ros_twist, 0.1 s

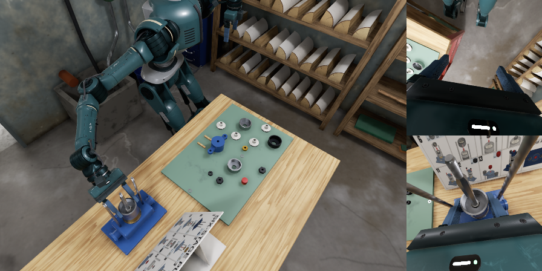R 259 -803 133, 72 -19 -67, -25 -97 0, 58. L 271 98 273, 0 0 -100, 0 100 0, 110. Base. Camera 599 -1000 937, -23 56 -79, 91 41 2

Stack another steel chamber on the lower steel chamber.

right_twist: {linear: {x: 0.000, y: 0.000, z: 0.000}, angular: {x: 0.00, y: 0.00, z: 0.00}}
right_gripper: {position: 0.073}
left_twist: {linear: {x: 0.000, y: 0.000, z: 0.000}, angular: {x: 0.00, y: 0.00, z: 0.00}}
left_gripper: {position: 0.110}
cmd_vel: {linear: {x: 0.000, y: 0.000}, angular: {z: 0.00}}
